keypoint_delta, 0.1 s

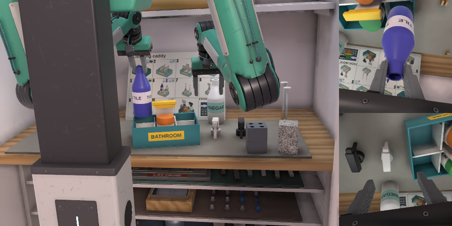R 118 305 1309, 0 97 26, -100 1 -2, 72. L -114 226 1360, 10 88 46, -98 0 21, 26. Base. Camera 1287, -1 28 96, 100 5 0

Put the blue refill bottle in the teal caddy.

R500500500 L503505498525501495474501506 B500500500
